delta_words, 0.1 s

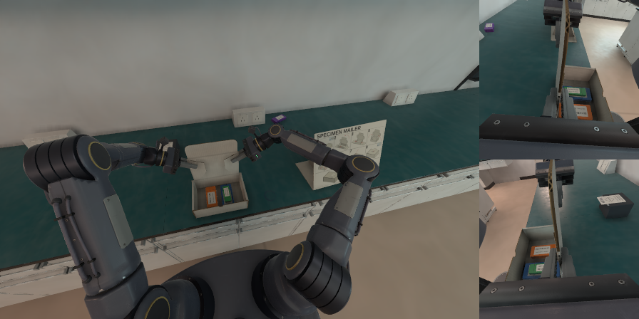R -28 548 488, -84 50 -20, -21 3 98, 7. L -200 548 453, 85 50 15, 19 -3 -98, 7. Base. Camera 741, 0 75 66, 100 0 0

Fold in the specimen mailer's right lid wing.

R right 2 down 1 near 14 tipaway 7 tipleft 2 close 1 L right 3 down 2 near 13 tipaway 6 tipleft 2 open 39 B500500500
